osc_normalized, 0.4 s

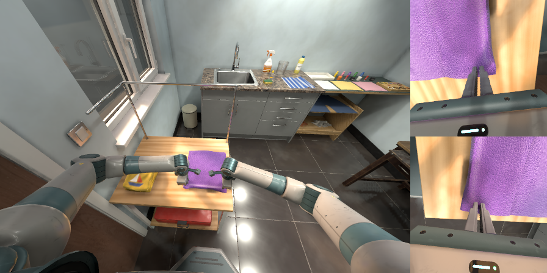R 530 -83 821, 14 0 -99, 99 0 14, 7. L 536 152 820, 15 0 -99, -99 0 -15, 7. Base. Head 4 45. Camera 137 6 1629, 70 5 -71, 7 -100 0

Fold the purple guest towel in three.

[-0.139, -0.004, -0.008, 0.000, 0.000, 0.000, 0.87, -0.148, 0.003, -0.004, 0.000, 0.000, 0.000, 0.86, 0.000, 0.000, 0.000, 0.000, 0.000]
